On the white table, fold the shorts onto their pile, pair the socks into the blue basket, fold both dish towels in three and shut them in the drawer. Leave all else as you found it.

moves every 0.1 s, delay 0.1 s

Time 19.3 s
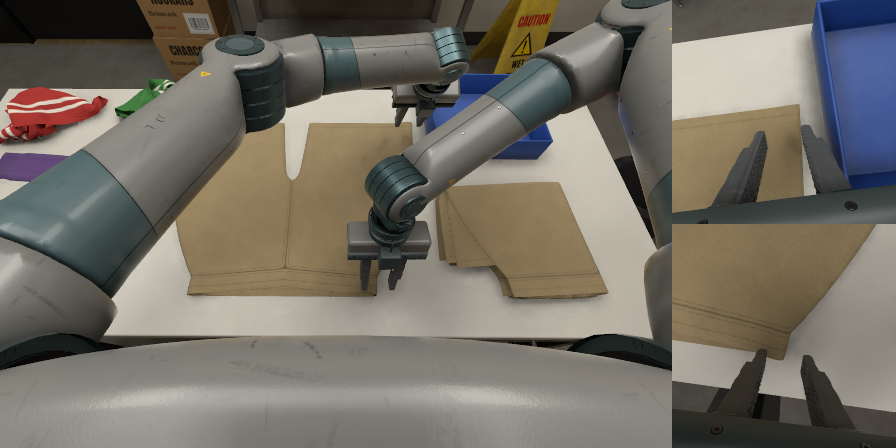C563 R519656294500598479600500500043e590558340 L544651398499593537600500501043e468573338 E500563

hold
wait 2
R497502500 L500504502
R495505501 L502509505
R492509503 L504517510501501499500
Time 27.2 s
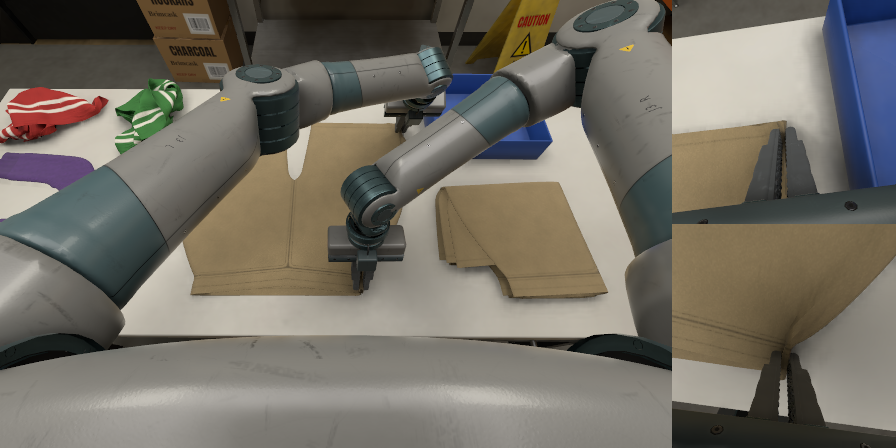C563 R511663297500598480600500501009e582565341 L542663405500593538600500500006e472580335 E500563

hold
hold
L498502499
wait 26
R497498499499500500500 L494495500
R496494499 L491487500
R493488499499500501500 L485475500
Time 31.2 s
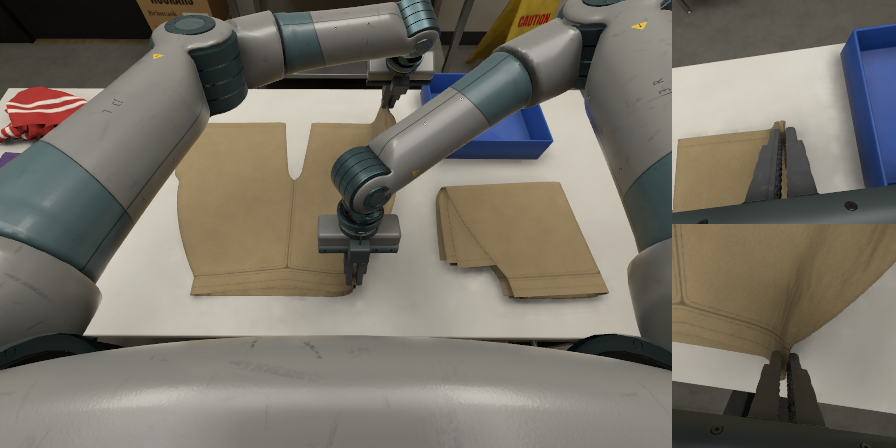C563 R507653296499598479600501501009e579558342 L529641405500593537600500500006e453568342 E500563

R491485499 L474461499
R491485499 L472462499
R490485499501500500500 L470464499499499500500
R489485499502500500500 L467466499498499500500
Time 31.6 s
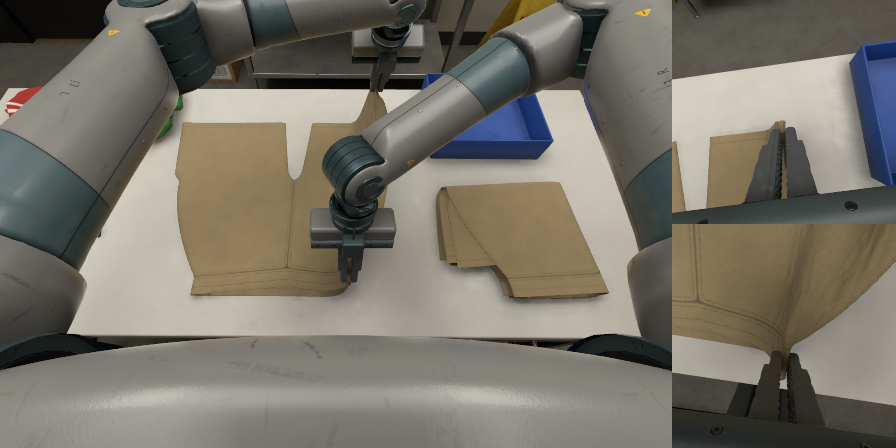C563 R504648297499598479600501501009e577555343 L521628405500593537600500500006e444562344 E500563

R489486498 L466469499497500500500e470482501
R488487499503500500500 L464471499497500500500e471481501
R488487499503500500500 L463471499497500500500
R488487499503500500500e484486502 L463472499497500500500
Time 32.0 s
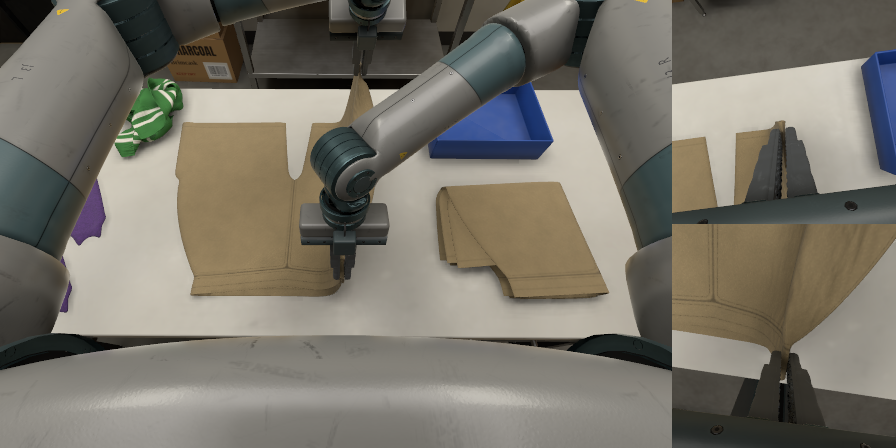C563 R500644297499598481600501501009e573551344 L510618405500594535600500500006e433555345 E500563

R488487498503500500500e485488502 L464472499497500500500
R489488498 L469477499497500500500
R492491499502500500500 L476481499
L486489499
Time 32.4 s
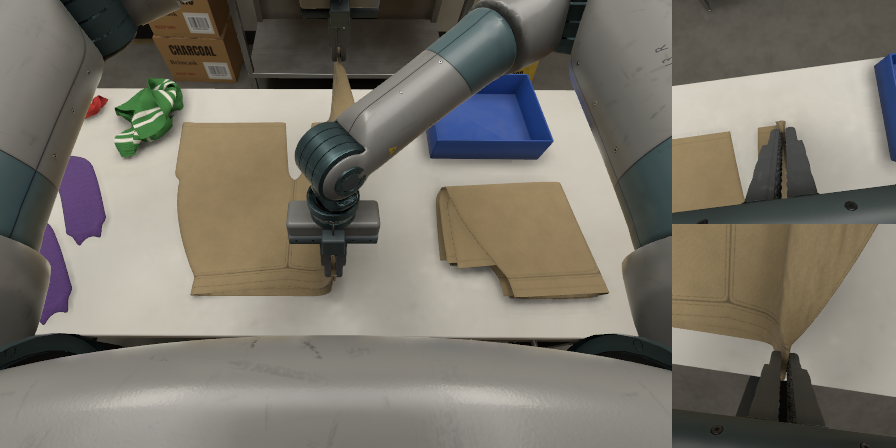C563 R497640296500599484600500501009e568548344 L499609405500595532600499500006e424550344 E500563

R498497499 L494494498
hold
R500499499
hold
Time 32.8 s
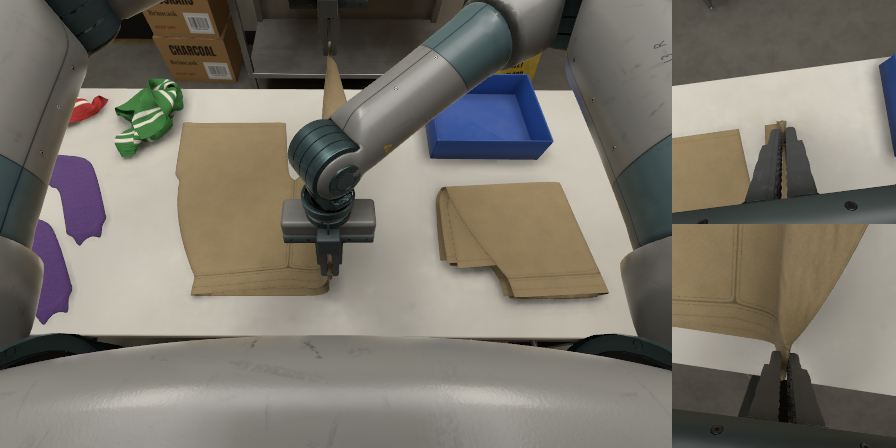C563 R496639297500599485600500501009e567547345 L495607405500595531600499500006e421549344 E500563

L500499499
hold
hold
R501500499 L501499500
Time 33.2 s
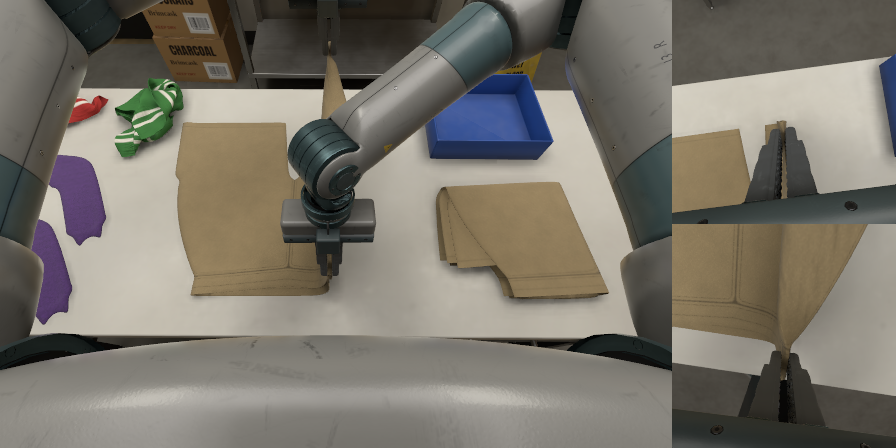C563 R495639297500599485600501501009e566547345 L495607405500595531600500501006e421549344 E500563

hold
L501499499
hold
hold
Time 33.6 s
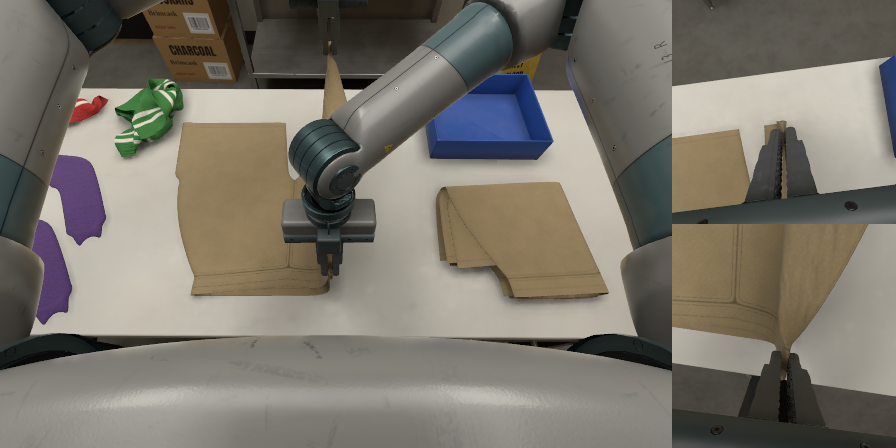C563 R496639297500599485600501501009e567547345 L495607405500595531600500501006e421549344 E500563

L500499499
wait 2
B500504500
B500514500
B500528500
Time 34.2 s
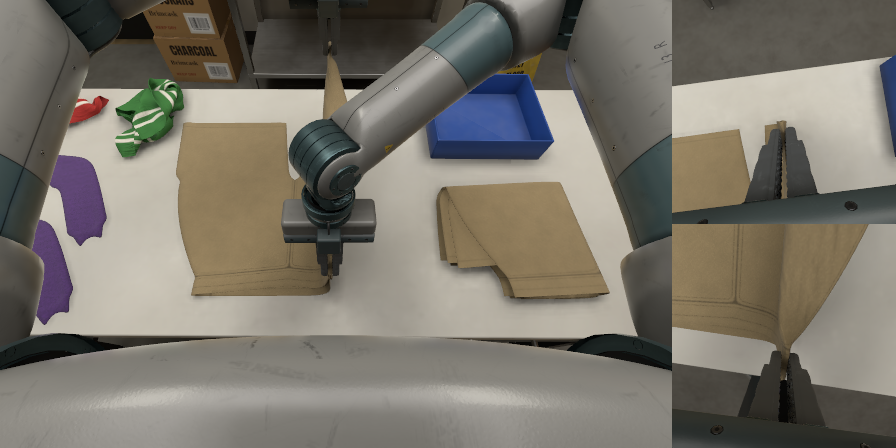C563 R495639297499599485600501501009e566547345 L495607405500595531600500501006e420549344 E500563

B500542500
B500553501
B500559501
B500560501
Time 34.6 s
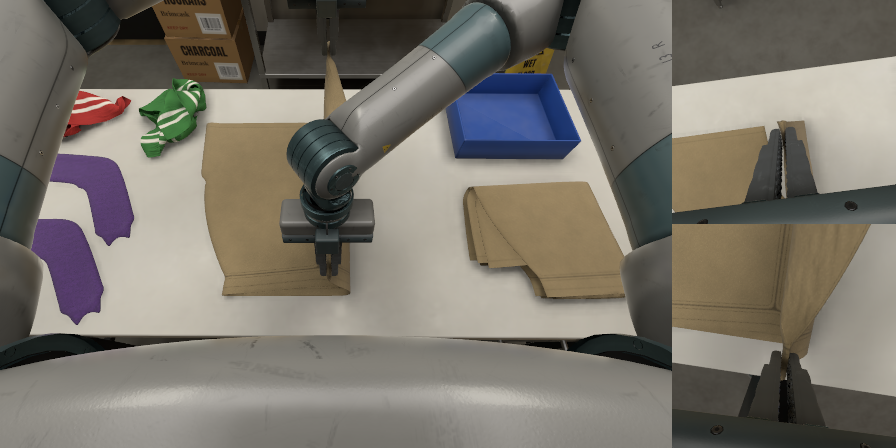C563 R495639297499599485600501501009e569547345 L495607405500595531600500501006e423549344 E500563

B500556501
B500548500
B500538500
B500525501
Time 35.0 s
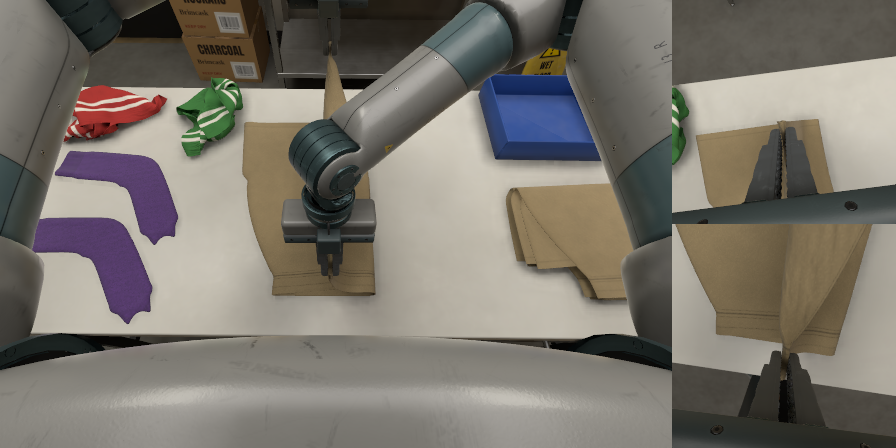C563 R496639297500599485600500501009e570547345 L496607405501595531600499501006e424549344 E500563

hold
L503499499500500501500
hold
hold
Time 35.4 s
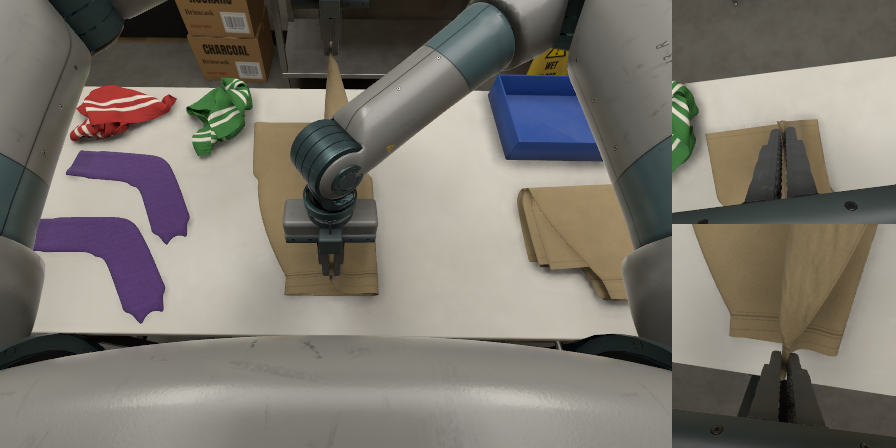C563 R496639297500599485600500501009e567547344 L496607405500595531600500500006e422549344 E500563

hold
hold
hold
hold
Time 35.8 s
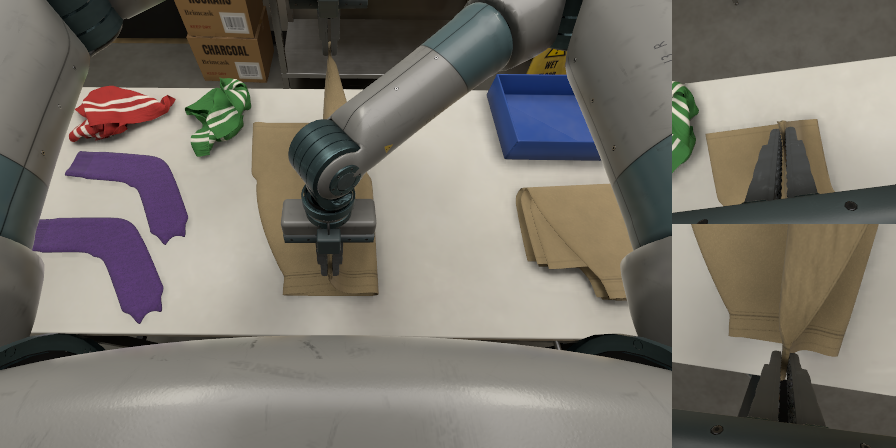C563 R496639297500599485600500501009e567547345 L495607405500595531600500501006e421549344 E500563

hold
hold
hold
hold
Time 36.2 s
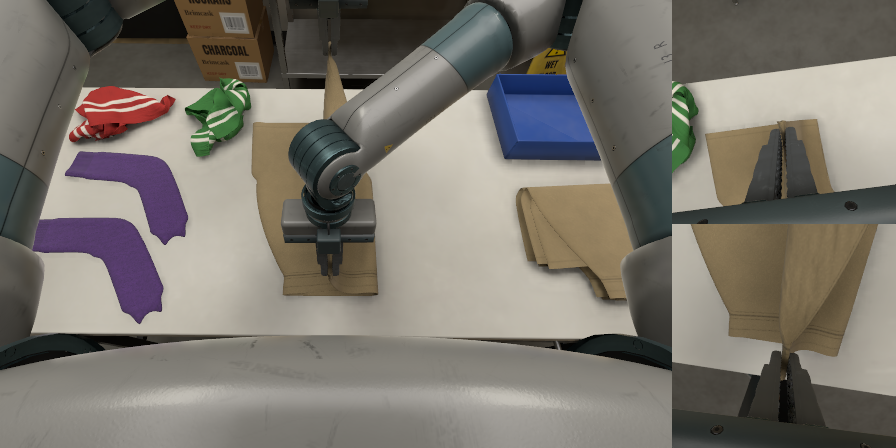C563 R496639297500599485600501501009e566547345 L495607405500595531600500501006e421549344 E500563

hold
R499501499500500498500 L495504499500501498500
R498503499501500495500 L491510499500501496500
R496507498501499492500 L484518498500502492500
R494509498501499490500 L479523498499503490500
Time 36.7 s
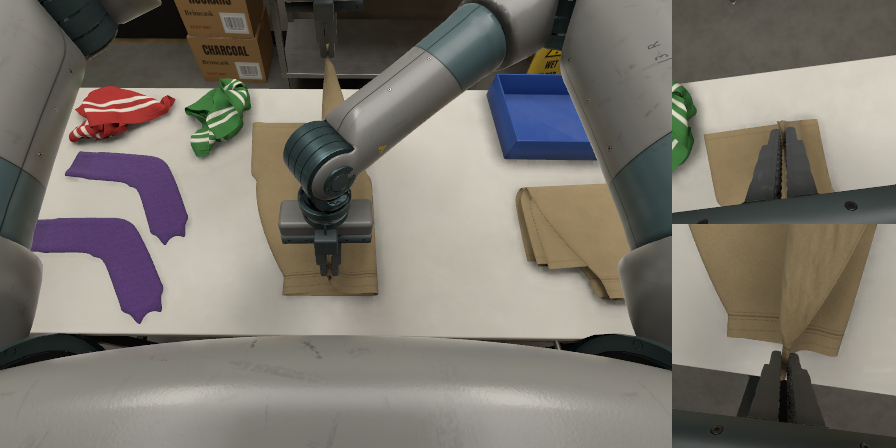C563 R495640297502599485600498501009e564547345 L494609405502595531600498500006e418550343 E500563

R493510498501499488500 L475526499499504488500
R493510499502498488500 L475528498499504488500
R494510498502498488500 L475528498500504488500
R495510498502498488500 L475528498500504488500
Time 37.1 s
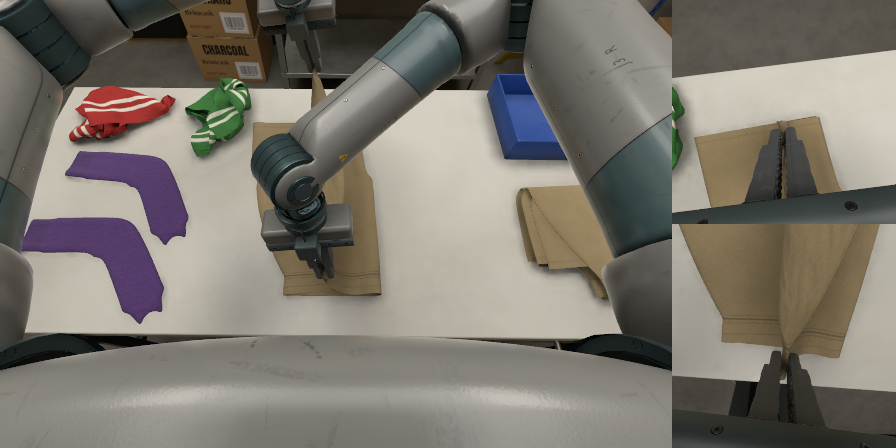C563 R493643297515598487599485502009e553547345 L486618405516594529599485496006e407559340 E500563

R495510498502499488500 L476528498499504488500
R494510499502499488500 L476528498499503488500
R495510499502499488500 L476528499499503488500e470525480
R495511499501499488500 L476529499500503488500e472524480
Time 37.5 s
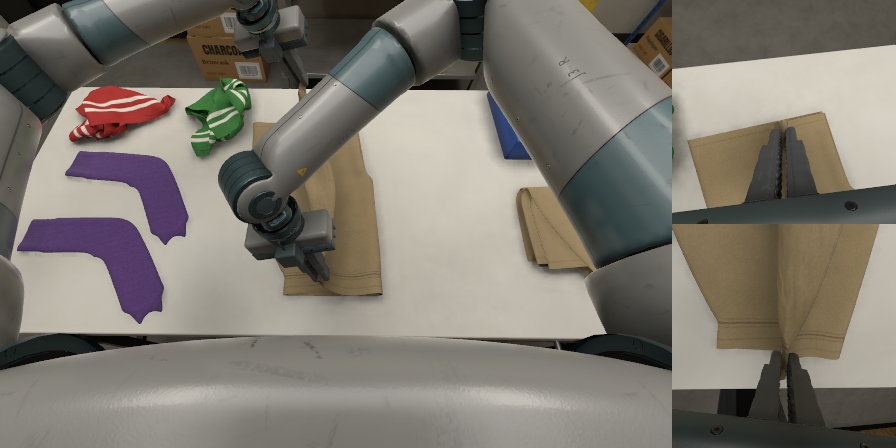C563 R492646296527596489596473503009e540549343 L479626405528592527596473492006e394568333 E500563

R495511499501499489500 L477529499500503489500
R496512499501499490500 L478530499500503490500
R496512499501499491500 L479531499499503491500
R496512499501499492500e479519492 L480531499499503491500
